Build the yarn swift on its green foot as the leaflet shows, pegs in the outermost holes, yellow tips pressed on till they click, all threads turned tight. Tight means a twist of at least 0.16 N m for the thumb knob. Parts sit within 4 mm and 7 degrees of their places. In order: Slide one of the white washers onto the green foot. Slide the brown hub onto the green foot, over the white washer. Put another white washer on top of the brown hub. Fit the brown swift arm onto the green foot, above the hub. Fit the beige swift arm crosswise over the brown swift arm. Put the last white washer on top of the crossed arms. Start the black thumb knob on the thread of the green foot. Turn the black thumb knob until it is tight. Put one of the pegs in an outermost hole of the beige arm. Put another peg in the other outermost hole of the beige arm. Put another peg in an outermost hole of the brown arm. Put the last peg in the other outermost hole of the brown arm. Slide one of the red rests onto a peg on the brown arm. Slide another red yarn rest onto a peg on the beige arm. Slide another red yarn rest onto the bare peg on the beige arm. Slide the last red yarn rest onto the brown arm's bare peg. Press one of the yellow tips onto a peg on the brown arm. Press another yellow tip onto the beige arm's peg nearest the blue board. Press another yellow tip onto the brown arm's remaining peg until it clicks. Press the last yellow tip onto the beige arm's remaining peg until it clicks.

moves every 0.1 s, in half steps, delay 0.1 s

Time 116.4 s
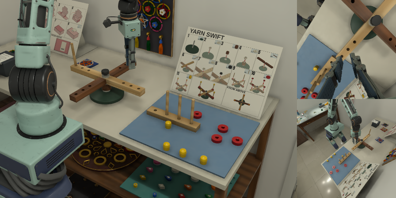C532 R484655563500600500465500594024e427543511

R590514436
R592514434
R590516434e545516513
R584518438
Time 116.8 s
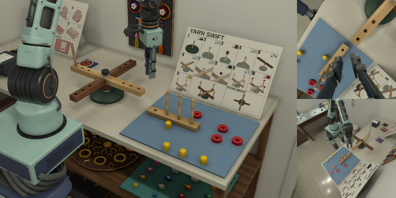C532 R504658549500600500465500594024e436545511

R569522451
R548522465
R525514482
hold
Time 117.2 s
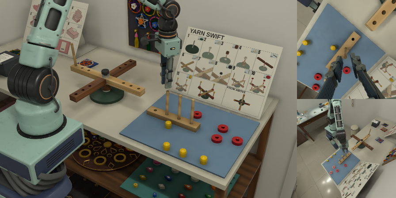C532 R517662540500600500465500594024e445548513

R500500500
hold
R500502500
R500512500
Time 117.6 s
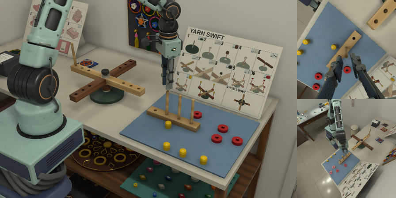C532 R517662540500600500465500594024e446549513

R500526500
R500538500
R500542500
R500536500
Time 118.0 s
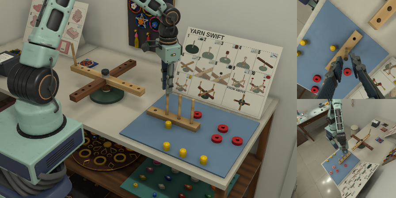C532 R517669540500600500466500594024e447550515

R500526498500498500500
R500514498
R500504500500500500500
hold
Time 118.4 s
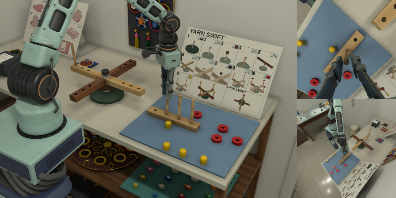C532 R517673539500600500465500594024e449553517

hold
R500500500500500500476
hold
hold
hold
